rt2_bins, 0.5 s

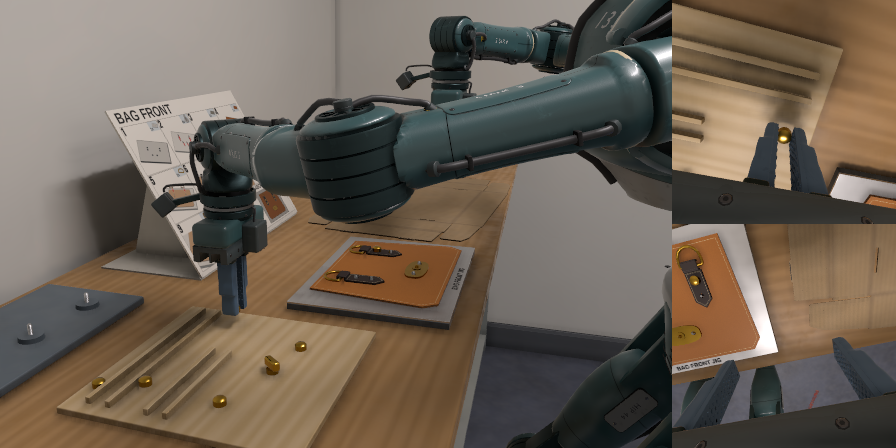R 338 -270 167, 0 0 -100, 0 -100 0, 92. L 551 151 39, 0 0 -100, 0 -100 0, 13. Base. Camera 188 841 371, 29 -91 -28, -95 -30 -1

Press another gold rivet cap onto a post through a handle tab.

0 128 128 128 128 128 128 43 91 73 148 128 128 128 255 128 128 128
